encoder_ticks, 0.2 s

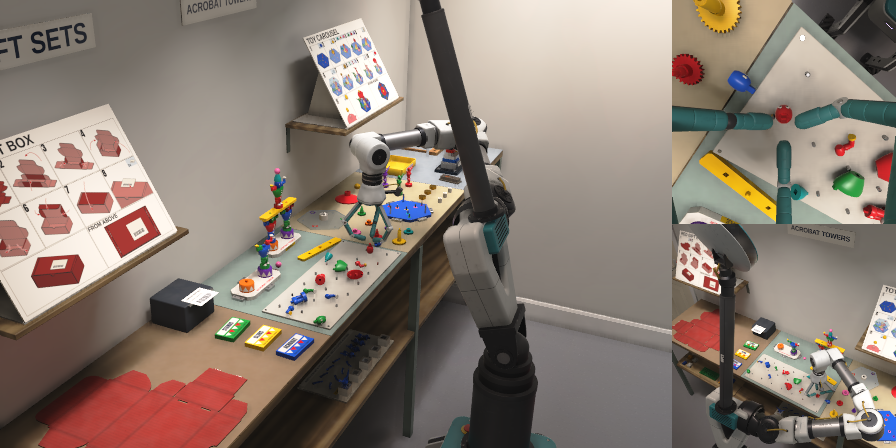R joints 145 68 -117 121 -76 89 136, 474 -257 23, 1 0 -100, -7 100 0, 25, tips 0 -19 167, 16 9 167, -16 9 167. Torso joints 127. Camera -228 1682 1002, 35 -84 -40, -92 -39 0
3694,2819,721,3422,1180,3059,3593,25,0,-19,167,16,9,167,-16,9,167,127

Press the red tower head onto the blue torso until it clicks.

3682,2820,722,3423,1172,3056,3594,25,0,-19,167,17,9,167,-17,9,167,129
